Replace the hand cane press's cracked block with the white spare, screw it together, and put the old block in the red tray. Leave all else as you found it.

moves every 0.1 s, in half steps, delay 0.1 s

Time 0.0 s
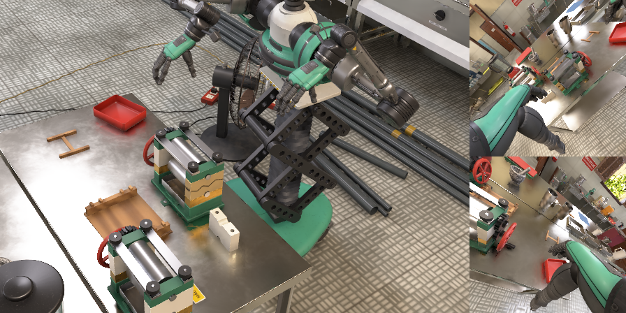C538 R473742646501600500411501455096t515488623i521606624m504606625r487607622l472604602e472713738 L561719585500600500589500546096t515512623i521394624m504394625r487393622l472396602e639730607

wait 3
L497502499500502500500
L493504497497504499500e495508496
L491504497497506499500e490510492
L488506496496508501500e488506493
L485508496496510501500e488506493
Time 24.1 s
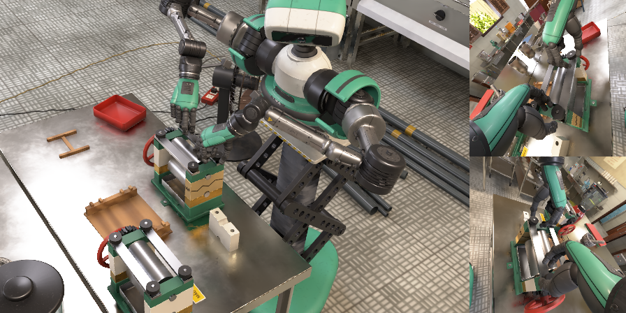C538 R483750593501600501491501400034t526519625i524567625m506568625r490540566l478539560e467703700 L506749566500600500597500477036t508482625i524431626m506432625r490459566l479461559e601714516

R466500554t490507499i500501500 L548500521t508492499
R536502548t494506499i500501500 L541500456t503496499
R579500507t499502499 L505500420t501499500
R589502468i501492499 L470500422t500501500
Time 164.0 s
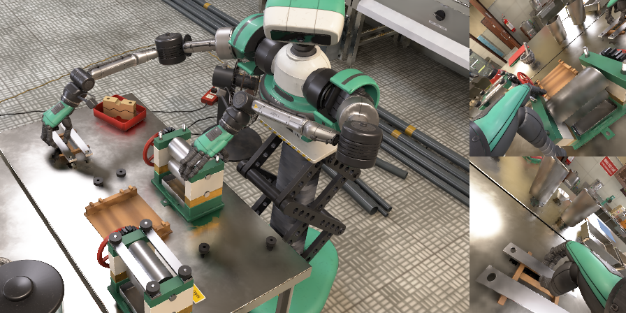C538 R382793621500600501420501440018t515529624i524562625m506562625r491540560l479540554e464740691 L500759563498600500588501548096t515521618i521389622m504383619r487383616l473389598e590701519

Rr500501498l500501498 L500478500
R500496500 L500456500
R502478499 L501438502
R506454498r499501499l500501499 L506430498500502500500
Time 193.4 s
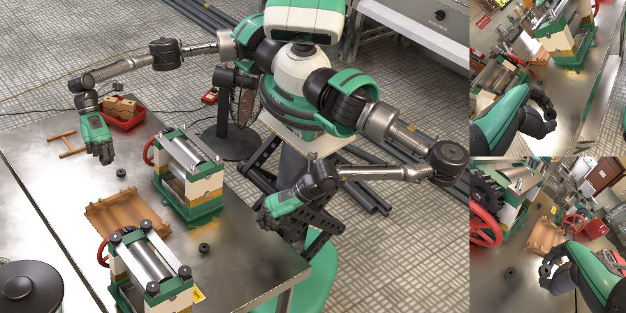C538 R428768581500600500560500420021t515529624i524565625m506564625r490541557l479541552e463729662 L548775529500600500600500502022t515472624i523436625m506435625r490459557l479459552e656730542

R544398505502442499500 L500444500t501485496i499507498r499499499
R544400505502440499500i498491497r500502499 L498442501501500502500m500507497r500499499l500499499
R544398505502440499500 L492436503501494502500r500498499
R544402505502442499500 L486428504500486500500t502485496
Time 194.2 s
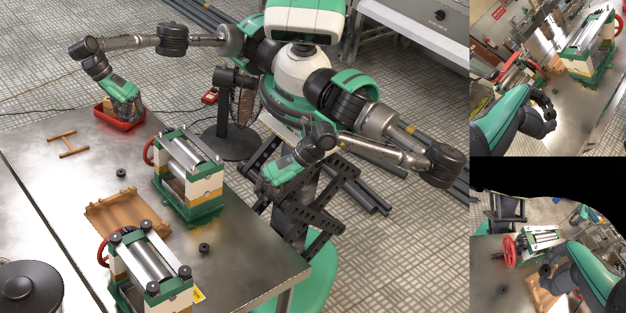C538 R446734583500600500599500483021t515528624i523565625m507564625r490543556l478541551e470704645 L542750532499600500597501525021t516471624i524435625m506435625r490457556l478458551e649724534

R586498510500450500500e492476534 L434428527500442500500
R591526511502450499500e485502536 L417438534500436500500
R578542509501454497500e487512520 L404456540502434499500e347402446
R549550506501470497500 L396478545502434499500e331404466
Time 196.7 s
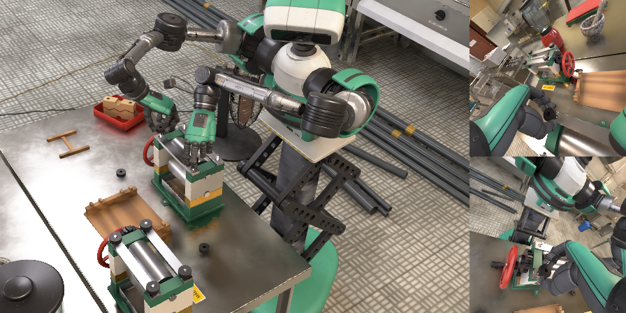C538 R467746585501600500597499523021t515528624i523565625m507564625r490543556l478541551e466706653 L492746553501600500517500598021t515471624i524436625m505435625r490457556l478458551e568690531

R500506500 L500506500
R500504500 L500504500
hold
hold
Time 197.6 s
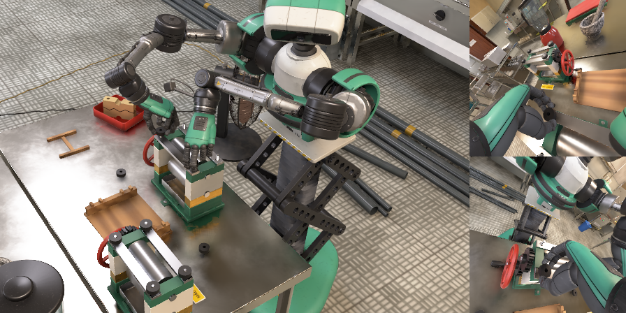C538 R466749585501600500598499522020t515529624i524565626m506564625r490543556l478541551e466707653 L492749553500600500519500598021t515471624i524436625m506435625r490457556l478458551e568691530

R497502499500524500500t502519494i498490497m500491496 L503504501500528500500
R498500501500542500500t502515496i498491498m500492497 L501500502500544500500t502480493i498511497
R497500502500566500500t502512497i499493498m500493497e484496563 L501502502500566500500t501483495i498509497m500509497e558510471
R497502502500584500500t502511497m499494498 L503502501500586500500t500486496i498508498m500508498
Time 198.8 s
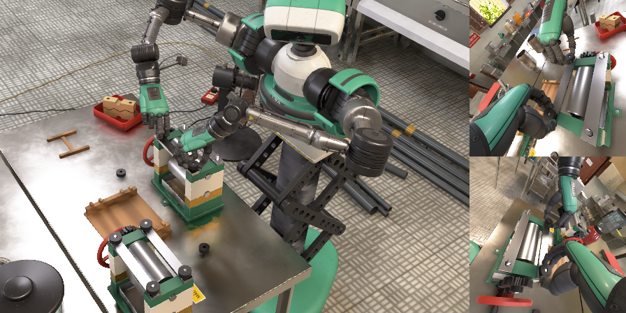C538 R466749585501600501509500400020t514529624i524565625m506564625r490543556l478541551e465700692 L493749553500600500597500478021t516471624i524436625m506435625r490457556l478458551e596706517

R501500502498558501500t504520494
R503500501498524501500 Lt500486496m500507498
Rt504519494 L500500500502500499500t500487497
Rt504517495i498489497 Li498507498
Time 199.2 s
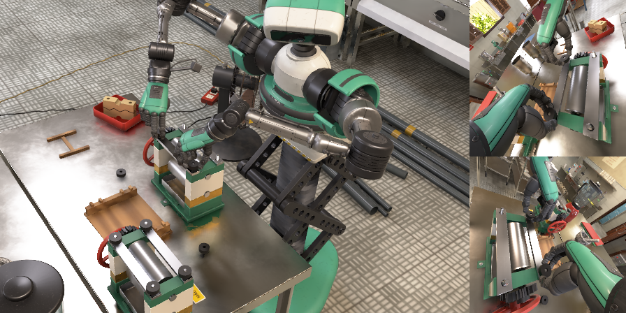C538 R466749585501600500492500400020t515529624i525565625m506564625r490543556l478541551e467695694 L493749553500600500597500477021t516471624i524436626m506435626r490457556l478458551e596707517

Rt504516495i498490497m500492497 Lt499488497m500506498
Rt502511497i498493498m500494498 Lt499491498i499505499m500504499
Rt501504499i499497499m500498499 Lt500497499i500502499m500502499
R507500500t500499500i500501500m500501500 L498500494t500501500i501500500m500499500e501494502
R532500498t500499500m500501500 L493500468t500501500i500499500m500499500e500498500
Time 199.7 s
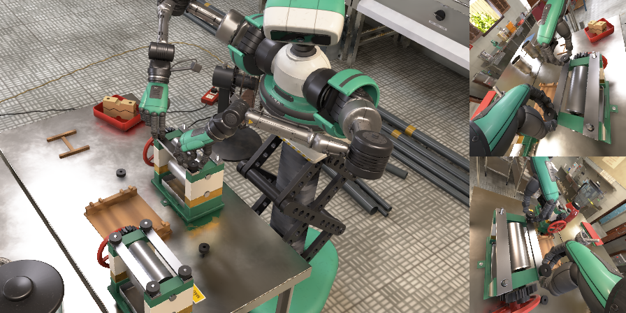C538 R467749585500600500492500400023t514528624i524566625m506565625r490543556l478541551e468695693 L493749553500600501597500477024t516473625i524435625m506434626r490457556l478458551e596707517

R553500501502500499500t501499500i501502500m500502500 L495500448t500501500i500498500m500498500e506506498
R520500520t501498500i500503500m500500499 L522500478t499501500i499499500m500497500e522504500
R465498538t500498500i500502500 L545500532i500497500r500502502l500501502
R426496518r500498502l500499501 L524498576r500502504l500502504
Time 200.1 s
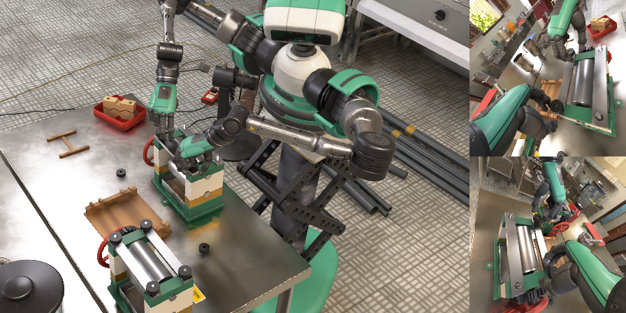C538 R470749587501600500492500400031t515526624i525569625m507576627r490543556l478541551e468695696 L495749548499600500598501478034t516475625i523422627m506431626r490457556l478458551e600707517

R419500486 L487500590i501510498r500501504
R469500461m500492498r500499502l500500501e493486449 L460502548i499515498r500500503l501501502
R536498452i499496499m500499500r500500502l500500502 L448500477i500504499m501506498l501500501
R577498478i499499500l500500503 L478500426i500500501m500501499r500500502l501500502
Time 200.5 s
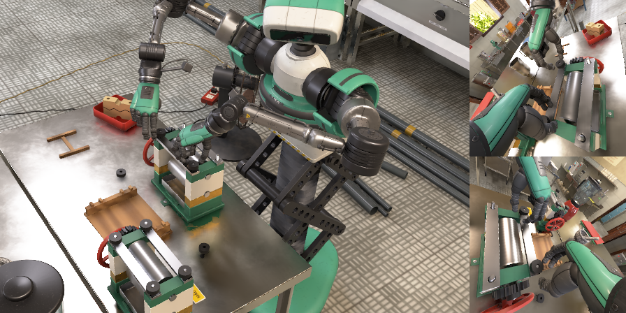C538 R463749583501600500492501400029t512524624i525569625m506567625r490542558l478541553e467694689 L489749557501600500597499477031t519478625i524433625m506431625r490459561l478460555e592706518

R579500517m500501501r500500502 L517500417t496497499i500498500r500500502e532512493
R527500544t509507500r500500502 L546500457t490493499i500499500r500500502l500500502e553508494
R462500547t503503500l500500502 L554500527t493494499r500500502l500500502e548500500
R422500520t501501500r500500502 L524500576t498498499e504492502
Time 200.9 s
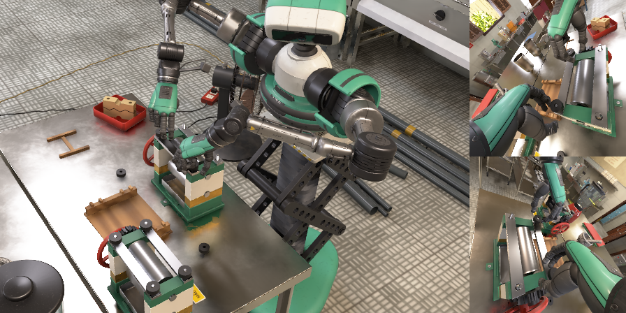C538 R468749588501600500492500400033t516525624i524570626m507577627r490542561l478541556e468695696 L496749550499600500598501478036t515475624i523417626m506430625r490459564l478460558e600707517

R419502486r500500502 L487502590t499500500i501510499r500501501e460486505
R472500461m500494498r500500502l501500501 L459502546i500515498r500501501l500501501e444488506
R537498454m500499499r500500502l501500501e500474452 L448498477i500504499m501506499e455496504
R578500480t499499500r500500502e508472483 L479500428i499500500m500502500r500500501e494508499
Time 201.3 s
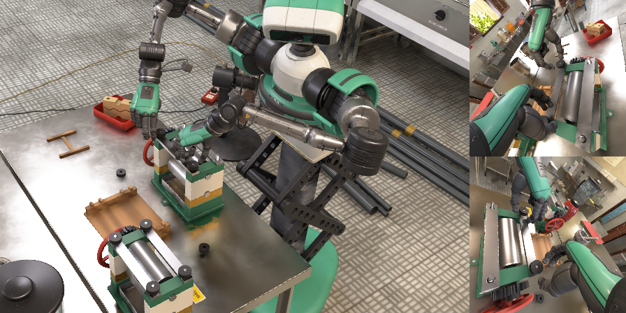C538 R463750583501600500492501400030t513524624i524569626m506568625r490541563l478541557e467694690 L489749557501600500597499477031t519478625i524433625m506431625r490460565l478461559e592705518

R578500516m500501500l500499501 L517500417r500500501
R526500543t508507500r500499501 L546502457t490493499i500498500m500499500
R460500548t503503500r500499501l500499501 L554502524t493494499
R422500520t500501500r500499501 L522500574t497498499l501500501
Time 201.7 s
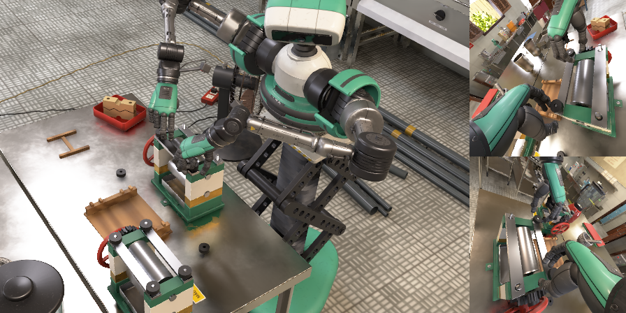C538 R468749588501600500492500400034t516525624i524571626m507577627r490541565l478539558e468695696 L496749550499600501598501478036t515475624i523417626m506431625r490460565l478461559e600708517

R420502488m499493499l501500501e492502474 L489500591t499500500i501510499
R473500463m500494499r500500501 L460500548i500515499
R538496453m500499500 L450498478i500504500m501505500e457490507
R577500478 L478500426e494504499
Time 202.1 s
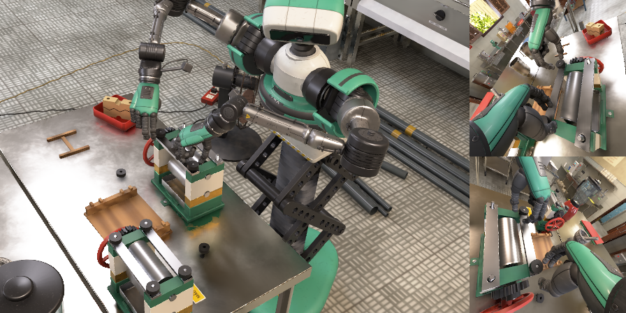C538 R464750583501600501492501400030t513523625i524569626m506568625r490540566l479539559e467693689 L489749557501600500597499477031t519478625i524433625m506431625r490460566l479461560e592706518

R576500517 L516502415t496497500i500498500e536514493
R526502543t508508500 L546502457t487493499e553514496
R463500549t503503500 L554502527t493494499m500499500
R423500522t501501500 L524498576t499498500
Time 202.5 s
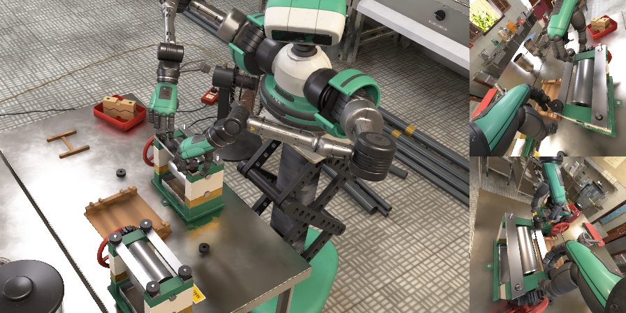C538 R470749587501600500492500400032t516525625i524569626m507575627r490540566l479539559e469694696 L496749548499600500598501478034t514475624i522422626m507432626r490460566l479461560e600707517

R420500488t499500500 L487500590t501500500i501510499
R472500461m499493498e493486449 L460502548i500515498
R537498454m500498500 L448500477i500504500m500506498
R577498478m501500500 L478500426i500500501m500502499
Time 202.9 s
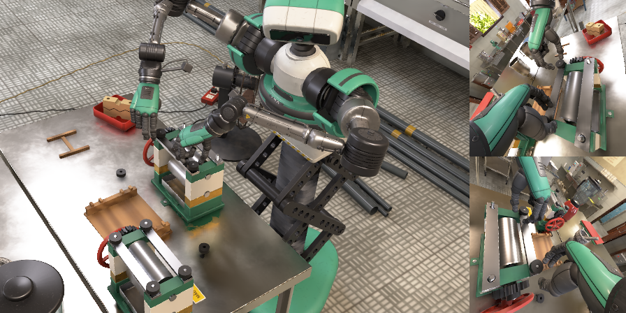C538 R463749583501600500492500400029t513524625i524569626m506568625r490540566l479539559e467693689 L489749557501600500597500477031t519478625i524433625m506431625r490460566l479461560e592706518

R578502516 L519502416i500498501
R526502543t508507499m500501500 L546500457t490493500i500499500e556508494
R463500549 L553502525t493494499m500499500e547496498
R423498522t501500500 L522498577t498499500e505486504
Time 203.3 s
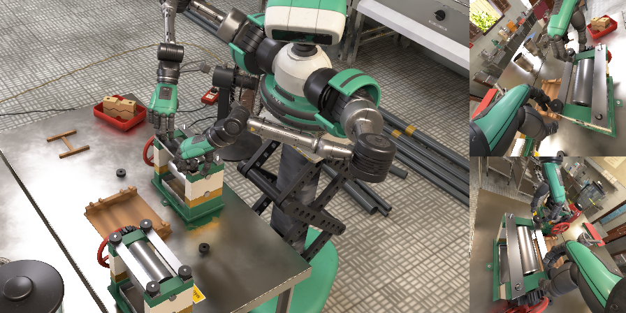C538 R470749587501600500492500400031t516525624i524569626m508575627r490540566l479539559e469693696 L495749548499600500598501478033t516475625i522422627m506432625r490460566l479461560e600708517

R420502488m499493499 L489500591i501510499e462486504
R472502461m499493498 L460502548i500515498m501504499e444490506
R537496451m500499499 L448496477i500504499m501506499
R578502480e508474483 L479502425i500499500m500502500
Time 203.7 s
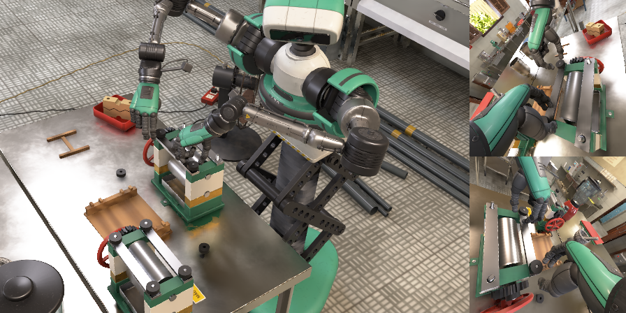C538 R463750583501600501492501400030t513523625i524569626m506568625r490540566l479539559e467694689 L489749557501600500597499477031t519478625i524434625m506431625r490460566l479461560e592706518

R576498517t502502500m500501501e514478524 L517500414
R526500543t507508500 L546502457t487492499m500499500
R463500549t502503500 L554502527t494494499
R423502522t500501500 L522500577t499499499
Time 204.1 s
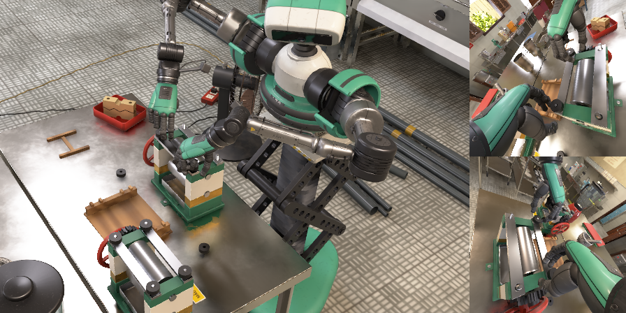C538 R470749587501600500492500400032t516525625i524569626m507575627r490540566l479539559e469693696 L496749548499600500598501478033t514475624i522422626m506431625r490460566l479461560e601708517

R420502488m499493498 L487502593i501510499
R472502461m499493498e493488449 L460502548t501501500i501515498e444484506
R538498453m500499499e501472447 L450498475i500504499m501505499
R577498478e508472480 L479498425i501500500
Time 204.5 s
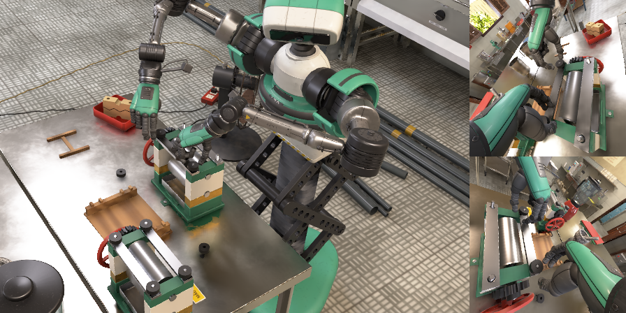C538 R465750582501600501492501400034t509520625i524569626m506568625r490540566l479539559e468692689 L489749556501600501597499477034t524480625i524433625m507431625r490460566l479461560e592706518

R578500516e512484521 L517500417i500498501m500500501
R526500543t507507499 L545502459t490493499
R463500549 L554502527t494494499
R423500522 L524498576t498498500
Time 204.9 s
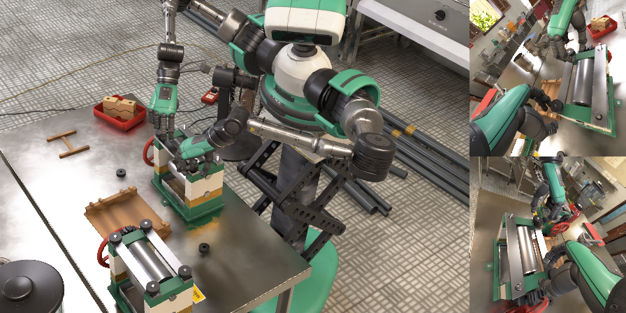C538 R468750588501600500492500400033t515525624i524571626m508577627r490540566l479539559e469693696 L496749550499600500598502478036t515475624i523417627m506430626r490460566l479461560e600708517

R420502488 L487500590t499500500i501511498m500500499
R472502461t500499500m499493499e493486449 L459502546i500515497m501505498
R531498453m500499500 L450500483i500504499m500506498
R547498481 L484500458i500499501m500501500
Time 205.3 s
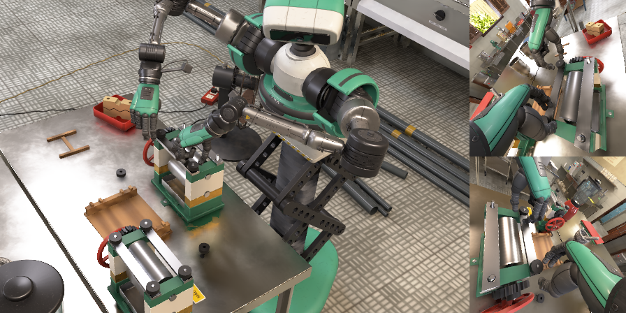C538 R464750582501600501492501400033t510520624i524569626m506568625r490540566l479539559e468692689 L489750557501600501597500477033t522480625i524433625m506432625r490460566l479461560e592706518

R528500517 L522500468i500498501
R509500525t507506500 L527502482t491495499
R501500512t504506500 L513500494t492495499
Rt501502500 Lt498498500
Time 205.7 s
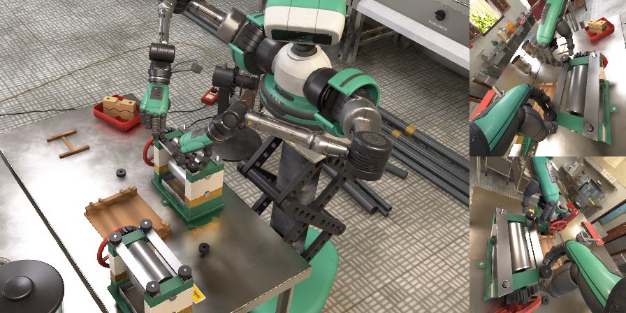C538 R467750585501600500492500400028t516525624i524569626m506569625r490540566l479539559e468692693 L493750553500600500597500477029t514475624i524432625m506431625r490460566l479461560e596708517

Rt499500500 Lt501500501
Rt499499500
Lt501501500
R517500501 L498500482
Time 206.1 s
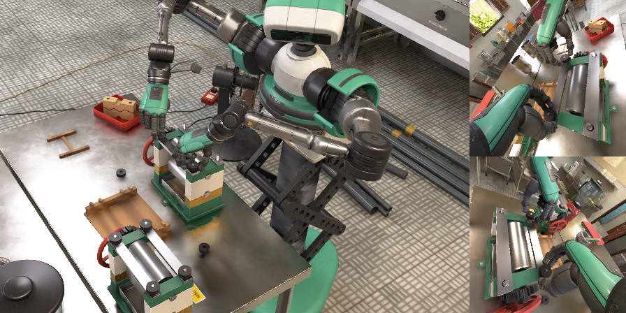C538 R467750585501600500492501400029t515525624i524569626m506569625r490540566l479539559e468692693 L493750553500600500597500477029t515475625i524431625m506431625r490460566l479461560e596708517

R547500498 L492500452e502498499
R538500511 L505500461
R489498534e506508534 L536498507
R439496531 L539496558
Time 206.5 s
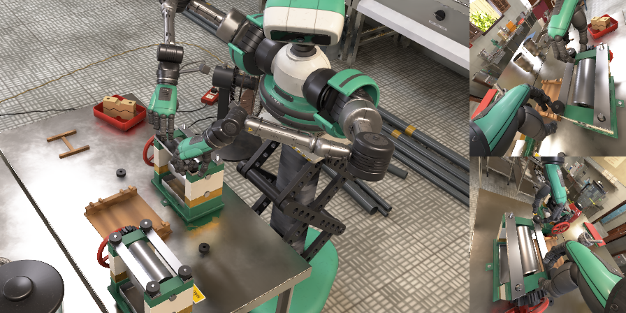C538 R471750587501600500492500400031t515525624i524569626m507573626r490540566l479539559e469692695 L494750547499600500597501477031t515475624i523428626m506431625r490460566l479461560e599708517

R416498500 L506498589
R442502471m498489498 L471500569i501515498
R505500453i498493499m499496499 L448500513i499509498m501508498
R561498465i500499500m500499500e506470465 L462498465i500501500m500503499
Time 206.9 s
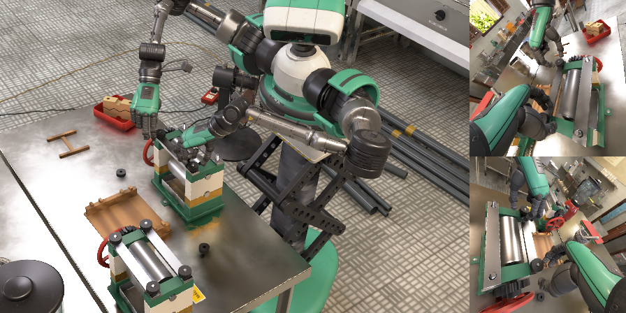C538 R462750583501600500492501400028t515525624i524569626m506568625r490540566l479539559e467693690 L490749558500600500597500477029t515476624i524433625m506431625r490460566l479461560e593706518

R584500500m500501500 L507502464m500501500
R558500533 L529502476t493494499
R494500552t505506500 L522500486t490494499
R438500536t501502500 Lt496497500
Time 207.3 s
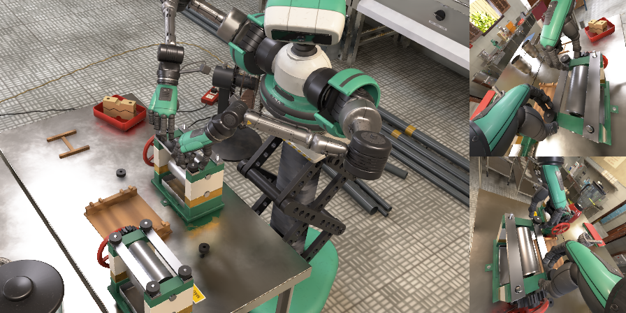C538 R472750587500600500492500400030t515524624i524569626m507571626r490540566l479539559e469692695 L493750553499600501597501477029t514475624i524431626m506431625r490460566l479461560e596707517

R411502499e492514496 Lt500499500
R437504467m498488498 Lt502501501
R500502450i497492499m500495499 Lt501501500
R559498463i499498499m500499500 Lt501501500
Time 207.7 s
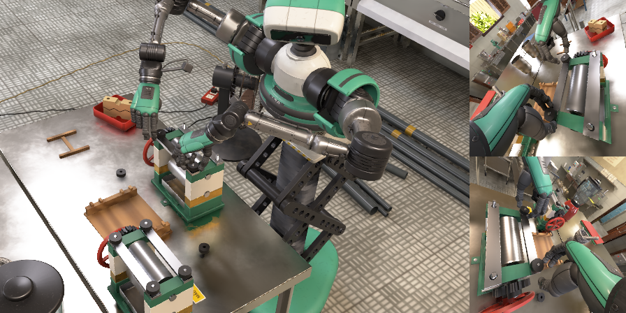C538 R462750583502600501492501400028t515525624i524569626m506568625r490540566l479539559e468693690 L492750553500600500597500477029t515476625i524431625m506431625r490460566l479461560e596708517

R586498503e512474504
R561498538m500501500 L504498502
R496498555t509509499
R439500538500502500500t502502500
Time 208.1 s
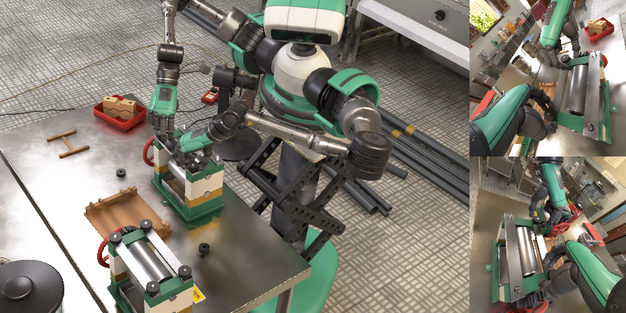C538 R472750587500600500492500400030t516525624i523568625m507572626r490540566l479539559e469691695 L493749553500600500597501477030t515476624i524431625m506431625r490460566l479461560e596707517

R411502499
R437504467t499499500m498487497e491498461
R500502450i498492499e497480445 Li499501500
R559498463t499500500i500498500m500499500e506470462
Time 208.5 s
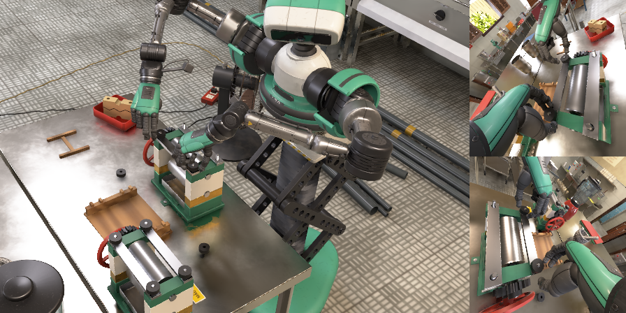C538 R462750583501600501491501400028t516525624i524569625m506568624r490540566l479539559e468692690 L492750553500600500597500477030t515476624i524431625m506431625r490460566l479461560e596707517

R583498502m500501501e512476504
R559498538t508506500e511494538 Lt500499500
R496498555t508509499e507516558
R458498538t502502500
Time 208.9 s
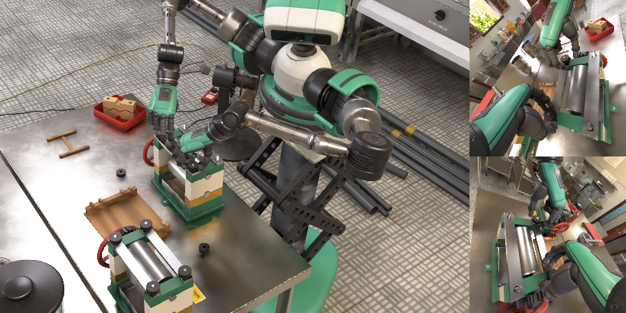C538 R472750587500600500491500400030t516525624i524568625m507573626r490540566l479539559e470690695 L493749553500600500597501477030t515475624i523431626m506431626r490460566l479461560e596708517

R461502495
R479504476t499499500m498487497 Li500501500
R491502482m499488497
hold
